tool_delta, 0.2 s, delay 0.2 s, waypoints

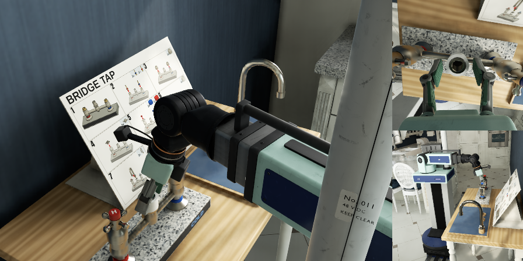R -92 595 655, -30 95 11, 35 0 94, 55. Camera 724, 0 55 83, 100 0 0

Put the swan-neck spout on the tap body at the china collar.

R503525437496497460500
